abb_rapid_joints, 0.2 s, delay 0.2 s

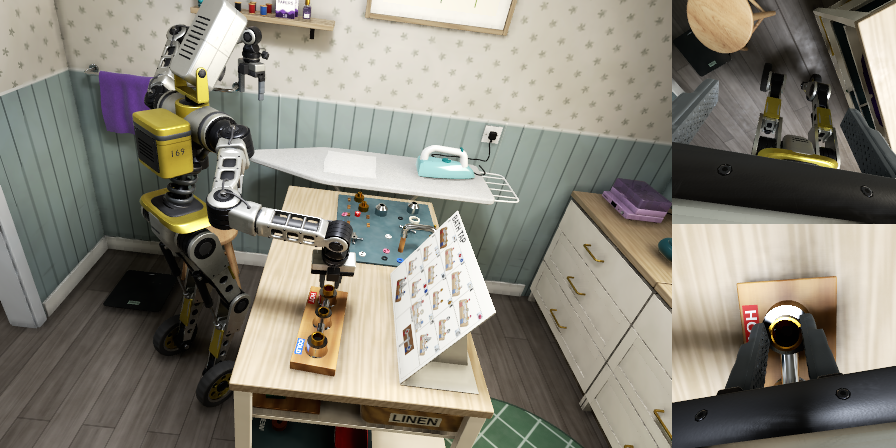R joints 104 136 -98 79 -83 93 -100, 45 -648 91, 21 21 -95, 71 -71 0, 29. L joints 134 37 -103 101 126 -98 63, 378 143 358, 0 0 -100, 0 -100 0, 110. Torso joints 444. Base. Camera -656 -1219 852, 65 54 -53, 68 -72 11
T_ROB_R: MoveAbsJ [103.9,136.0,-98.5,79.4,-83.0,92.7,-100.3], vmax, fine, tool0;
T_ROB_R: g_MoveTo 29.2;
T_ROB_L: MoveAbsJ [133.5,37.3,-102.7,101.2,126.2,-97.8,62.6], vmax, fine, tool0;
T_ROB_L: g_MoveTo 110.0;
Set_torso [443.6];
Set_base [0.0,0.0,0.0];

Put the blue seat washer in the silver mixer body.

T_ROB_R: MoveAbsJ [104.4,134.3,-96.4,81.3,-84.3,94.2,-94.5], vmax, fine, tool0;
T_ROB_L: MoveAbsJ [133.4,37.4,-102.7,101.4,126.1,-97.6,62.6], vmax, fine, tool0;
Set_torso [445.4];
